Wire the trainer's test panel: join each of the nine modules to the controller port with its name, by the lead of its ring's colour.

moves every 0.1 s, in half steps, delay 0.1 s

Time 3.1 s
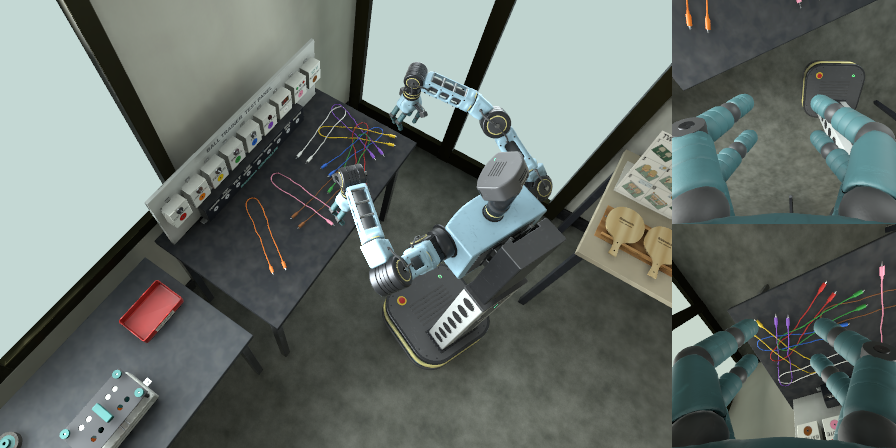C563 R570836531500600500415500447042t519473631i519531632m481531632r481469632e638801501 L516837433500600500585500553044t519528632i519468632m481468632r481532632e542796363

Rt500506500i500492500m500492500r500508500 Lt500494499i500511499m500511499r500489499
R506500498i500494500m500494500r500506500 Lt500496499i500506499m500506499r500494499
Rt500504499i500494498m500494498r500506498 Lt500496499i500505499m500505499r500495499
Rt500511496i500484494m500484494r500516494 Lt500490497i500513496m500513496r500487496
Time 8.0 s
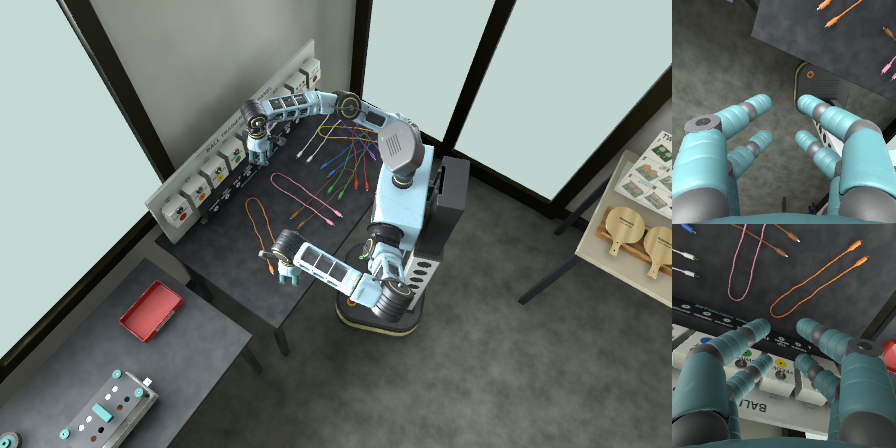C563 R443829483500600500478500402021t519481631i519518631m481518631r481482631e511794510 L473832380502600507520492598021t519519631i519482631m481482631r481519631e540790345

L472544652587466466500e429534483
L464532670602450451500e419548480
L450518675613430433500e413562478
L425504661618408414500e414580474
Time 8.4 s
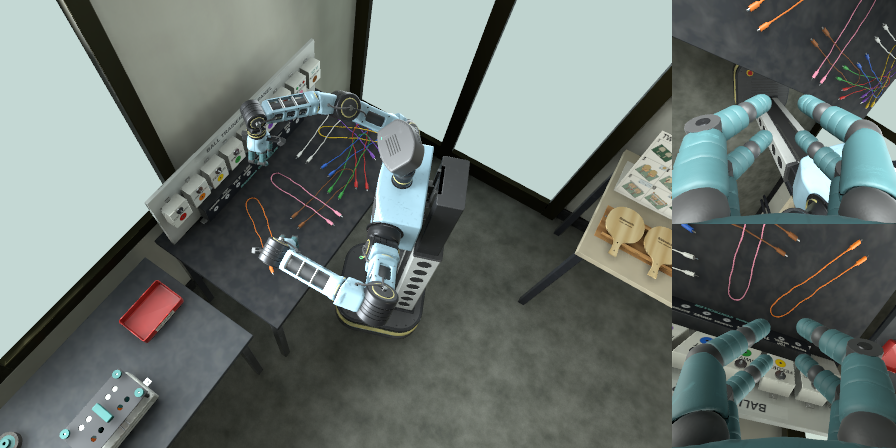C563 R442829483500600500478500402021t519481631i519518631m481518631r481482631e511794510 L469839402513588546502453588022t519519631i519481631m481481631r481519631e530793343

L389500631620388390500e420598470
L348514580618368364500e432612469
L312556517611354337500
L302606461601346318500
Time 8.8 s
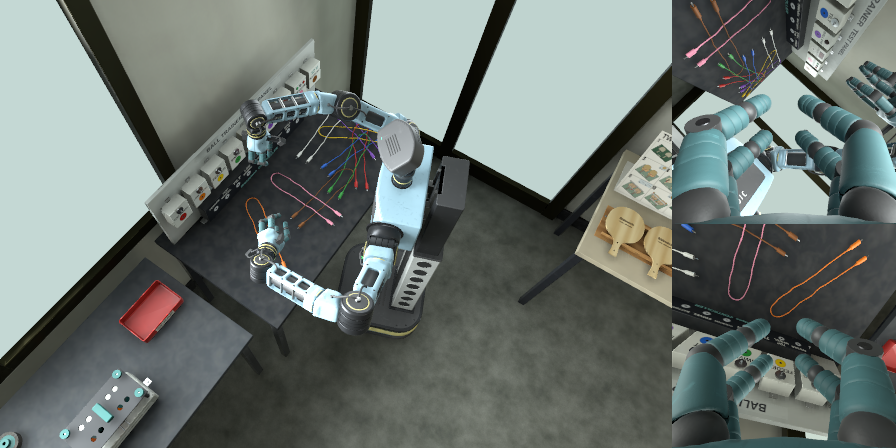C563 R442829483500600500478500402021t519481631i519518631m481518631r481482631e512794510 L454838426508536593436430532022t519519631i519481631m481481631r481519631e517805340

L328634430587352315500e502628464
L379642424576366321500e526618466
L434644433570380328500e538608469
L484644443568390332500e544604477
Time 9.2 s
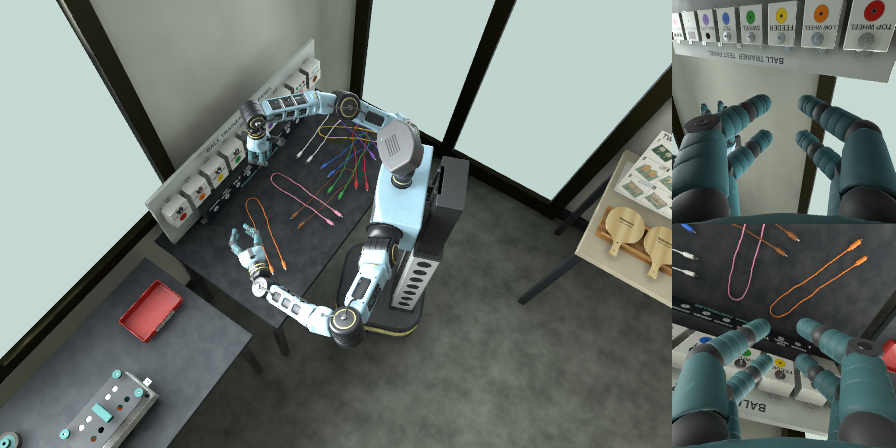C563 R442829483500600500478500402021t519481631i519518631m481518631r481482631e512794511 L425853420450508586415517450022t519519631i519481631m481481631r481519631e515824335

L518638443576396333500e547606483
L529606428591398336500
L536566410605400345500
L551534405612410355500e574598501
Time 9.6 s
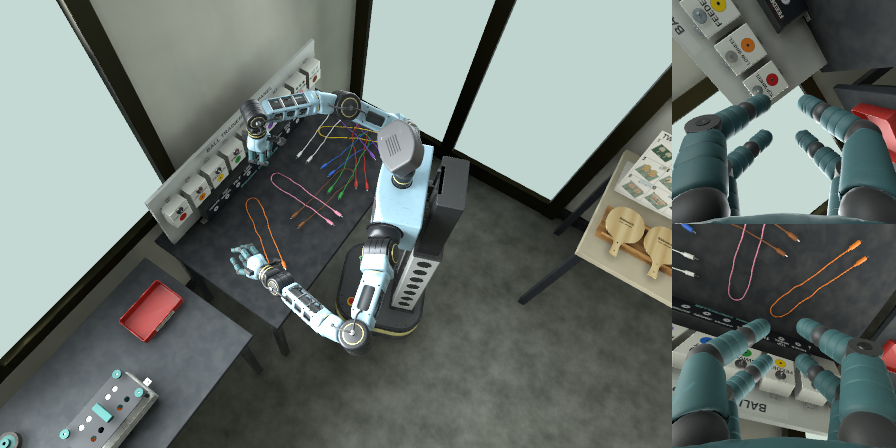C563 R442829483500600500478500402021t519481631i519518631m481518631r481482631e512794511 L422874410427537557499583445022t519519631i519481631m481481631r481519631e522840331

L570512413611426369500e580588507
L587492428608444383500e581574512
L598476439601458397500e579560513
L600462449592472412500e575550515
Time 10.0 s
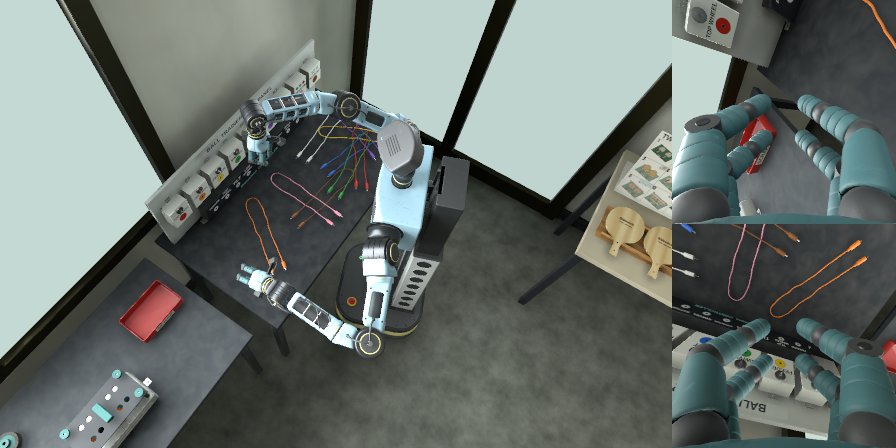C563 R442829483500600500478500402021t519481631i519518631m481518631r481482631e512794511 L431879396438556555571569510022t519519631i519481631m481481631r481519631e534856332

L597452456581482427500e567540517
L589450464568490442500e557532516
L574452469555494458500e547522513
L558460476540498471500
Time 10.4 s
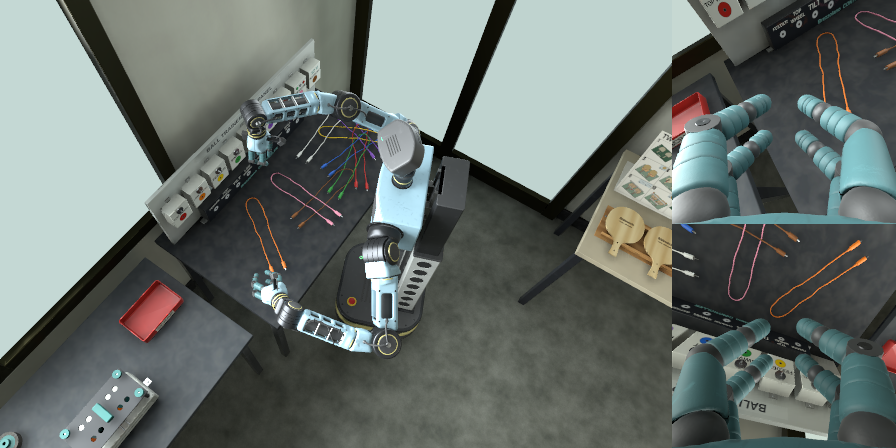C563 R442829483500600500478500402021t519481631i519518631m481518631r481482631e511794511 L446873388453550572588521543022t519519631i519481631m481481631r481519631e545863335

L539472485525500482500
hold
L510492499506500496500
L504494500
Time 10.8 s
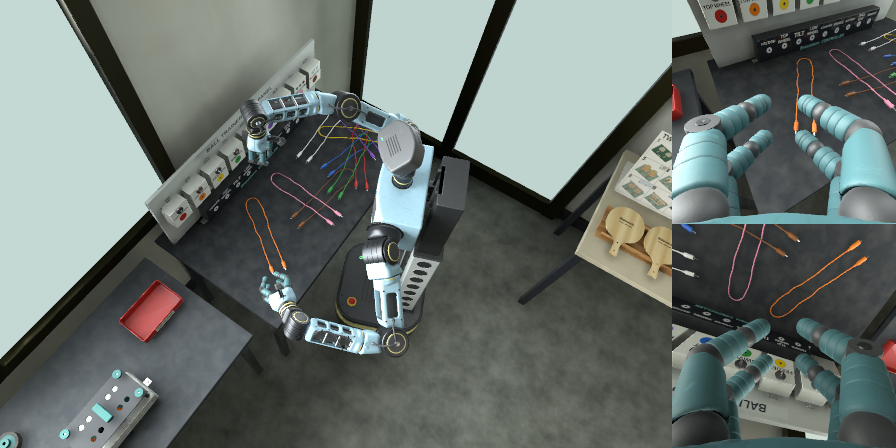C563 R442829483500600500478500402021t519481631i519518631m481518631r481482631e511794510 L453869385458543580589501546022t519519631i519481631m481481631r481519631e550865336

hold
hold
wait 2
R504504496496498500500
R505514482488490497500
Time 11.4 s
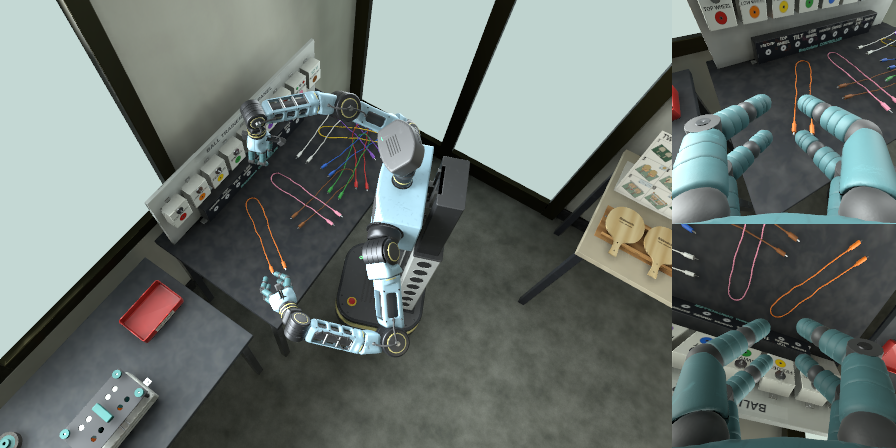C563 R442829483500600500478500402021t519481631i519518631m481518631r481482631e511794510 L454868385458542580589500546022t519519631i519481631m481481631r481519631e551865336

R507532460474480492500
R510548435459466487500
R518558407441454486500
R528558380421446485500
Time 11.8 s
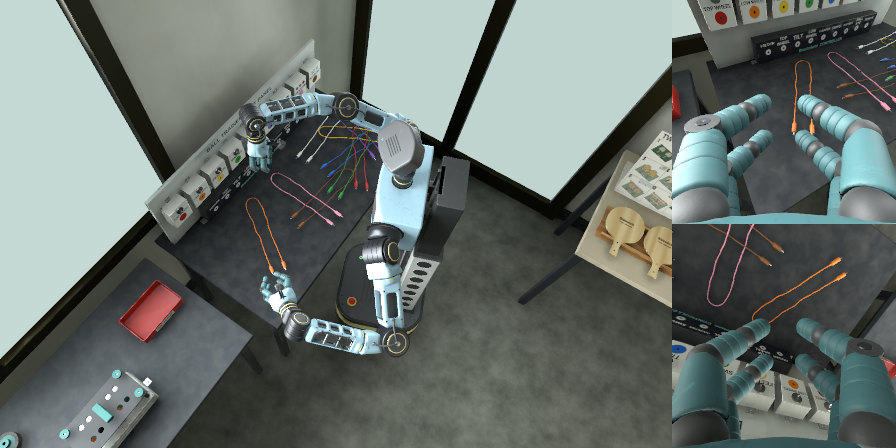C563 R443834476505599487489488401021t519481631i519518631m481519631r481481631e510796512 L454868385458542580589500546022t519519631i519481631m481481631r481519631e550865336

R538546358399442485500
R546518347378442490500
R548478349358450494500
R539428370342464501500
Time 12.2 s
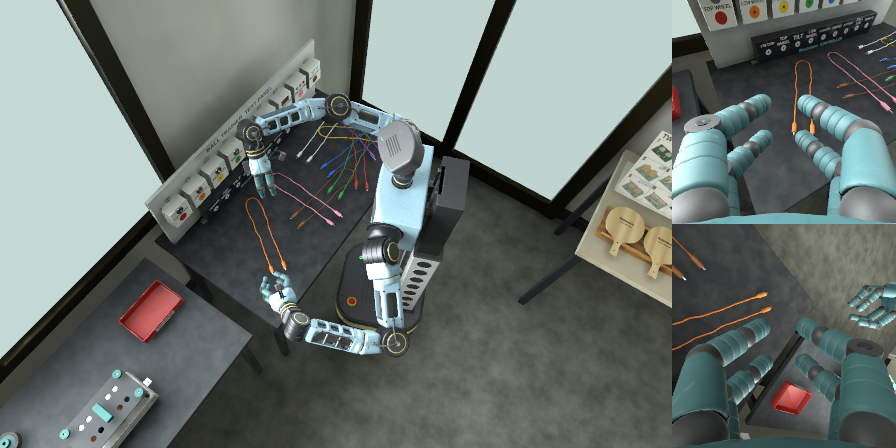C563 R449841453523580444515440421021t519481631i519519631m481519631r481481631e505806517 L454868385458542580589500546022t519519631i519481631m481481631r481519631e550865336

R518378413327484506500
R488338477319508510500
R448316557317538510500
R406320648321568504500
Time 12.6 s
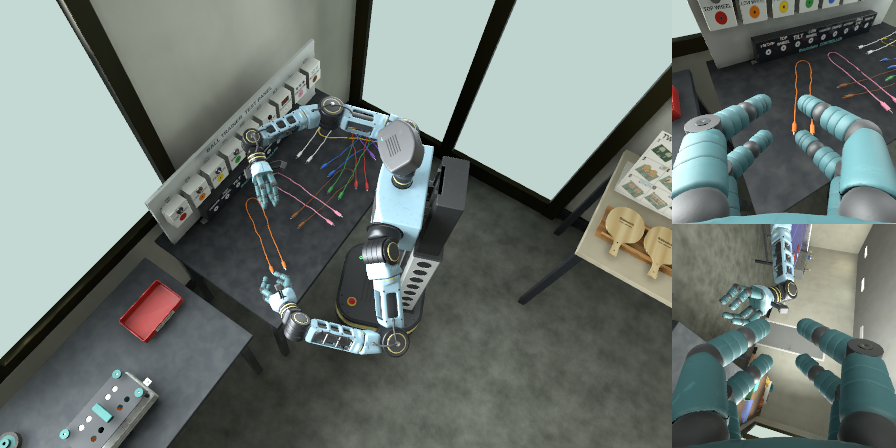C563 R452822438530509405523403498021t519481631i519519631m481519631r481481631e501824528 L454868385458542580589500546022t519519631i519481631m481481631r481519631e551865336

R366356729337596487500
R334426787359612454500e566676565
R316520812384612414500e583674550
R323624811404596379500e598668535
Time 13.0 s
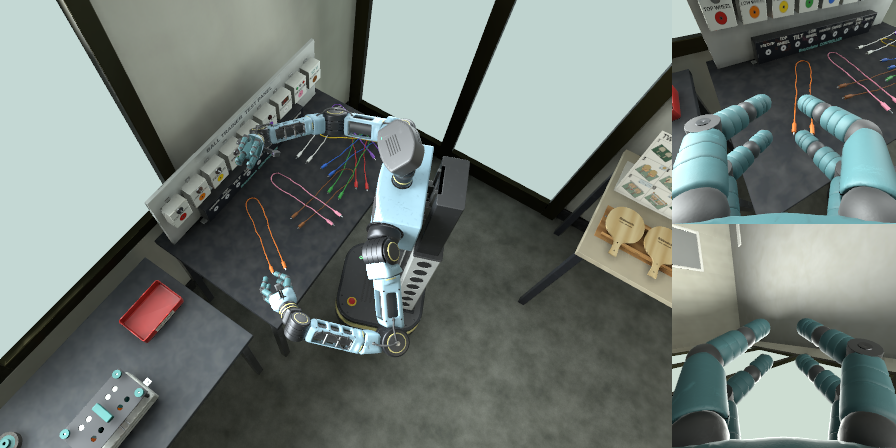C563 R430799470484433428532427561021t519481631i519519631m481519631r481481631e506850540 L454868385458542580589500546022t519519631i519481631m481481631r481519631e551865336

R358718789421574358500e613662524
R415784753436548349500e629648515
R482820707450522352500e644632510
R549826662459498359500e650612506
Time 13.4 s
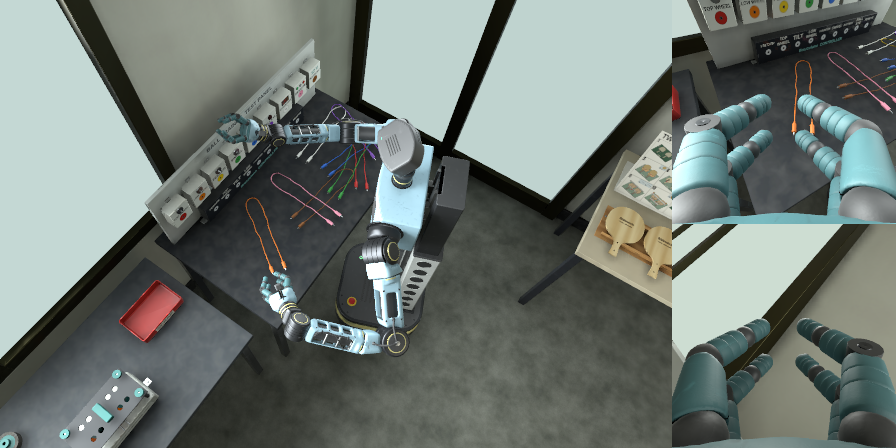C563 R406829515417450475512441580021t519481631i519519631m481519631r481481631e522874546 L454868385458542580589500546022t519519631i519481631m481481631r481519631e551865336

R603814633469480370500e650586510
R640796628476470380500e641554522
R493498510498500502500m500488497
Rm500486496
